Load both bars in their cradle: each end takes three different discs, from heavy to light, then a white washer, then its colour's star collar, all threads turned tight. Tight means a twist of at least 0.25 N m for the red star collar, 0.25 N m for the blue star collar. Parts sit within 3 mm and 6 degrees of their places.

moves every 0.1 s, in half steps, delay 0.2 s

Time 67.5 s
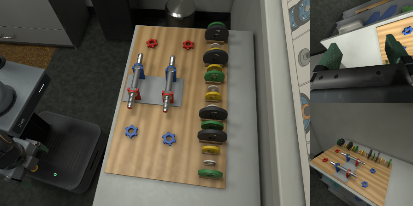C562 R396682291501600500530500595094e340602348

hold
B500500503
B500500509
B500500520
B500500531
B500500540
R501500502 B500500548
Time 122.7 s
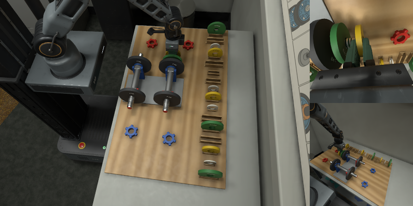C562 R505729429500600500515500599010e444620419

R497498489
R498498487
R498498487
R500498487
R499498489
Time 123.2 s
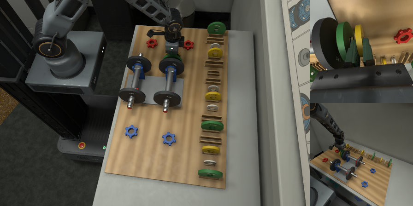C562 R505729427500600500515500599010e444620418

R498498487
R498498487
R498498487
R498500491500500500510
R499500496500500500506
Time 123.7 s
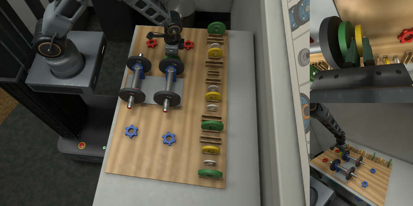C562 R504729423500600500515500599010e444619416

hold
hold
R499500498
hold
hold
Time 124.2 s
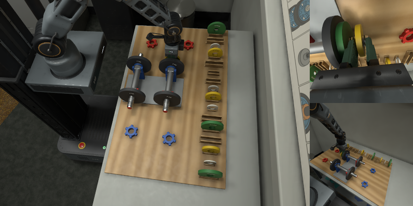C562 R504729422500600500515500599020e444619416

hold
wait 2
R500488500
R500478500
R504466499501500498500
R513462500501500498513
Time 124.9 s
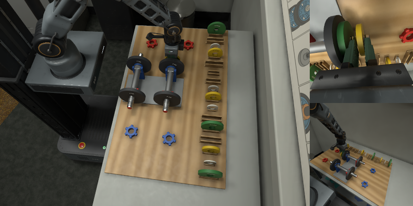C562 R504728422500600500515500599016e443619416

R538466499501500498500
R566478497
R588496479
R597512456
R595528435499500498500
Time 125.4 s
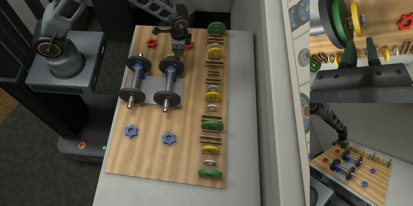C562 R514720421501600500515499599028e443619415

R591542421
R584552415499500496500
R575556416
R567554424500500494500
R555552435
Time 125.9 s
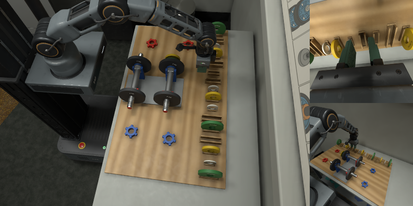C562 R537729403503600500515500599029e458639408

R539546455500500494500
R525544472499500496500
R514534488
R506526495499500498500
R502514501
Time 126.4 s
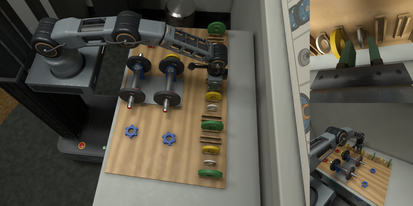C562 R547740391506600500515499599029e465661400

hold
hold
hold
R500498500500500500471
hold
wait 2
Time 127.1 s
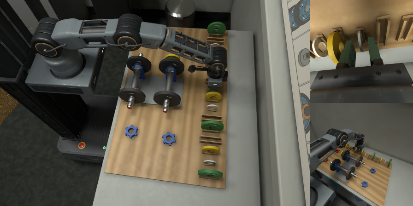C562 R548743390507600500515499599029e466664400

hold
hold
hold
hold
hold
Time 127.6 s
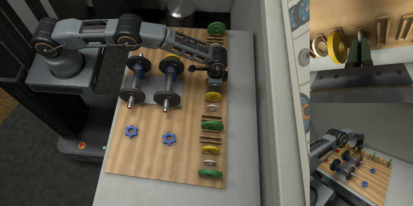C562 R548743390507600500515499599005e466664400

R500488500
R498476501
R492464514499500502500
R480460532
R461460561
R440464586501500502500
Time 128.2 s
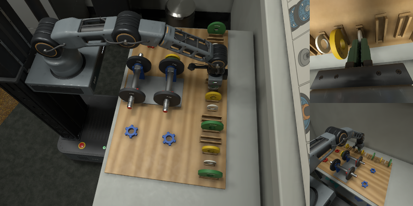C562 R547739391506600500515499599005e465660401

R428470601501500504500
R421476602501500504500
R414480599501500504500
R410484592501500504500
R410490577500500506500
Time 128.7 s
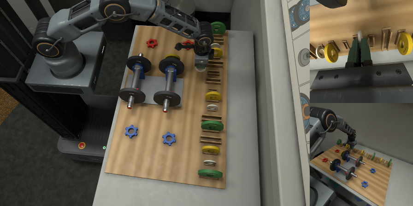C562 R535731410505600500515500599005e458637411

R416494556
R429498529501500504500
R443502508
R459504496501500502500
R475502492
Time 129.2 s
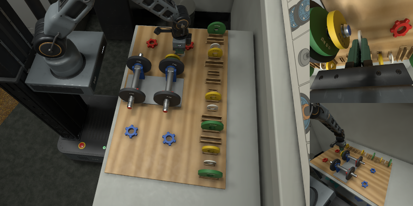C562 R513728430502600500515500599005e447623420

R490500493
R497500497
hold
hold
hold
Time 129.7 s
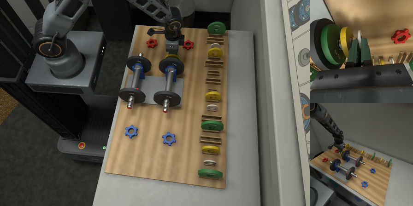C562 R505729429500600500515500599005e444620419

R501498496
R500498492
R500498487
R498500487
R497500489
R497500489
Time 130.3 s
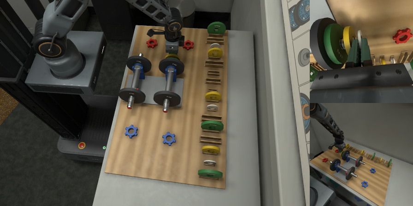C562 R505729428500600500515500599005e444620418

R500500487
R498500487
R499500489
R498500491500500500510
R498500493500500500507
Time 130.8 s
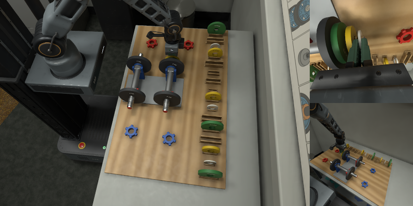C562 R504729425500600500515500599005e444619417

R499500496
hold
hold
hold
hold
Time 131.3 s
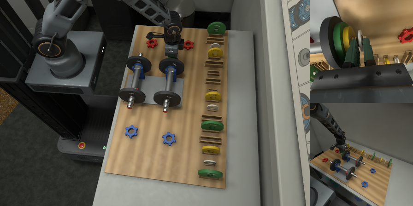C562 R504729423500600500515500599012e444619416

hold
R500490500499500496500
R502482501499500489500
R508478507500500487500
R516480517499500489524
R535484544498500491500
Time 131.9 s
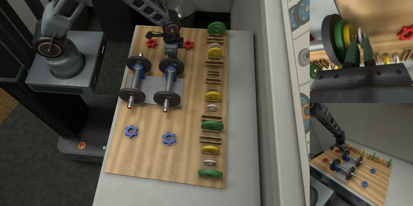C562 R504726423505600500515499599012e442618416

R554490571498500491500
R569498590497500489500
R578502601498500487500
R582504602498500485500
R584506601498500480500
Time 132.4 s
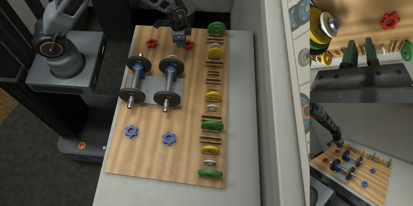C562 R517724439514599498515500599025e444621423

R586512597497500474500
R587516593497500470500
R590520588497500468500
R591526580496500465500
R577534555495500467500
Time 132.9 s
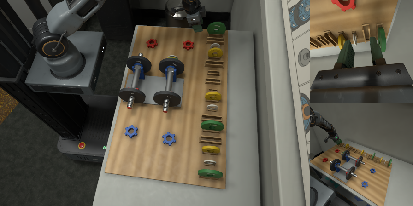C562 R539726464533594495516500599036e452637436

R560542529498500472500
R546542508499498477500
R536536498499498483500
R525526495498500487500
R516518496
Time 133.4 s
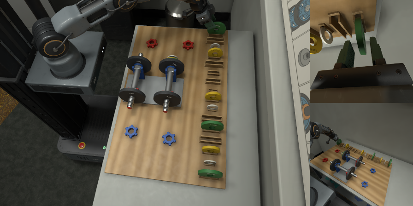C562 R554734474553584492516499599036e458659444

R507510498
hold
hold
hold
R500500500500500500464
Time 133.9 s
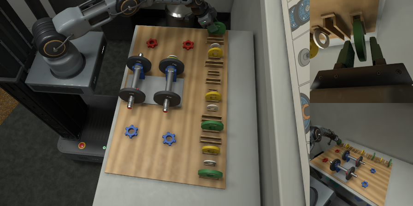C562 R558739473558581491516499599036e459665444

hold
hold
hold
hold
hold
hold
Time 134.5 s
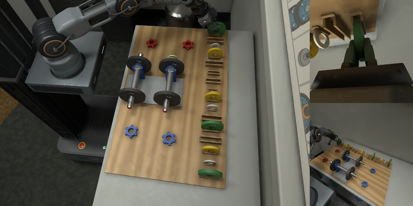C562 R558739473558581491516499599012e459665444

hold
R501498498
R500490500499500502500
R498478499500500506500
R496462499502500515500
R489454497505500526500
R464458487507500540500
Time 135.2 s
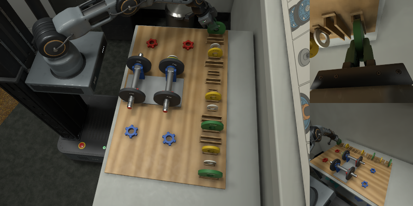C562 R558738473556583491516500599012e459665444

R434466476506500548500
R406476465507500546500
R390488456507500540500
R378494448505500533500
R377492444503500524500
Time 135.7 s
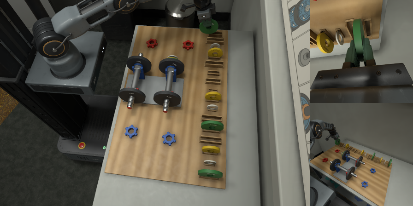C562 R546729469525597497515499599012e459655440

R375492443501500517500
R375492443500500513500
R375496443500500508500
R377496444500500506500
R375496443500500506500
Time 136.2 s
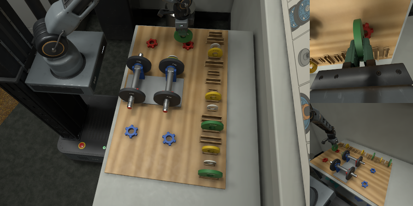C562 R515729456506600500515499599012e448628432

R381496445
R392496451501500504500
R404496457
R426498467
R443498474
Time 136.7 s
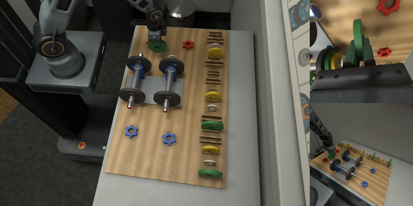C562 R484728442502600501515499599012e433612425

R454496480499500502500
R458496481
R472498487
R489498495
hold
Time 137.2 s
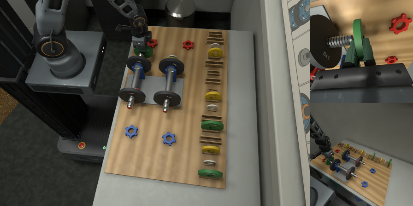C562 R469728436501600501515499599012e426607422

hold
R501496498
R500494494499502502500
R501494490
R500496487
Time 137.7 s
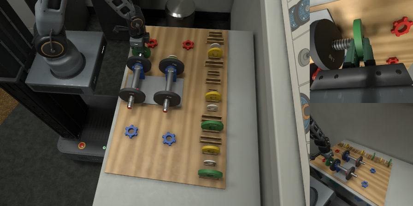C562 R468728435500600501515499599012e425606421

R499498489
R497496489
R497496489
R497496489
R497496489
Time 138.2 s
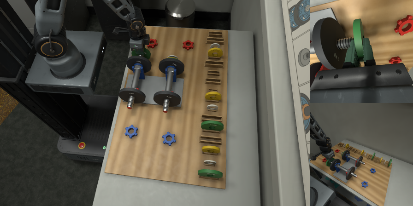C562 R468728432500600501516499599012e425606420

R497496489
R499496489
R499496489
R497496489
R497496489
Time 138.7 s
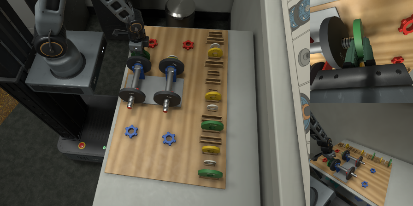C562 R467728429500600500516500599012e425606419

R497496489
R499496489
R497496489
R497496489
R498498491500500500510
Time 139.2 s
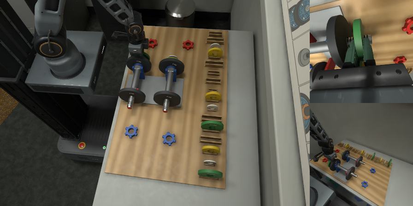C562 R467728426500600500516500599012e424605417

R499498496500500500506
hold
hold
hold
hold
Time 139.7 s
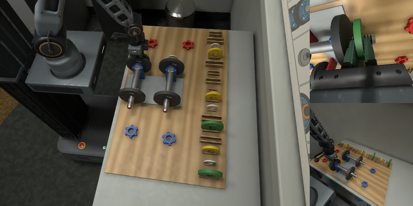C562 R467728425500600501516499599019e424605417

hold
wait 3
R500492500
R501480498
R501464498499500496500
R504454499498500493500
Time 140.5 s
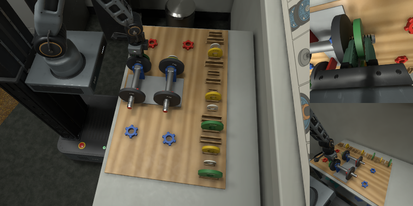C562 R467728425500600500516500599018e424605416

R520460504498500493500
R543472509499500496516
R576486517499500498500
R602494521499500496500
R616502523500500494500
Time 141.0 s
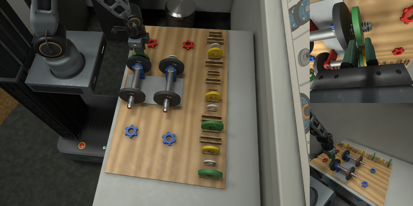C562 R471718425504600499516500599018e417602416

R621506522500500494500
R621510522498500491500
R623514522498500491500
R621522520498500491500
R622528518500500492500
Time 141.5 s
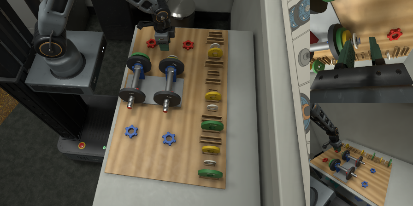C562 R500719431509600498516500599034e434612419

R623530516501500490500
R621530516499500489500
R619534513498500491500
R613538513498500493500
R595540510500500494500
